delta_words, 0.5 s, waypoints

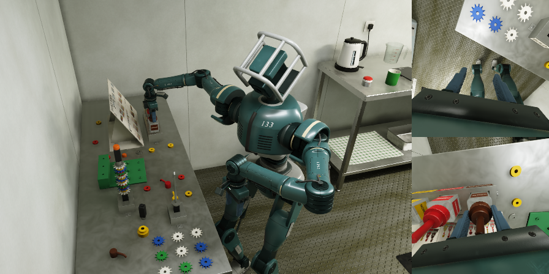R -308 1022 1723, 1 100 1, 38 1 -92, 46. L 106 966 955, -1 100 0, -49 0 87, 60. Base. Camera 1157, 0 56 83, 100 0 0

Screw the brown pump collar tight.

R down 2 cw 65 tipleft 1 close 10 L down 1 away 1 tipaway 0 B500500500
